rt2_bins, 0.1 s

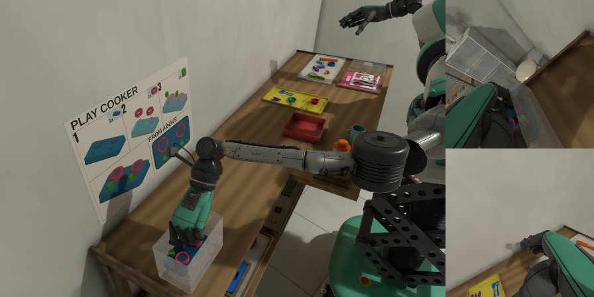R 430 -342 306, 60 48 -64, 69 -72 10, 96, tips 15 -12 123, 21 106 124, 4 106 125, -13 107 122, -28 104 102. L 535 671 55, -6 1 -100, -1 -100 -1, 2, tips 17 -34 106, 20 -56 109, 7 -45 63, -10 -43 55, -23 -42 51. Base. Camera 244 1021 650, 40 -70 -60, -87 -49 0

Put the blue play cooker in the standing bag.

0 128 128 128 128 128 128 0 128 128 128 128 128 128 128 128 128 128 128 128 128 128 128 128 128 120 128 128 128 255 128 128 128 128 128 128 128 128 128 128 128 128 128 128 128 128 128 128
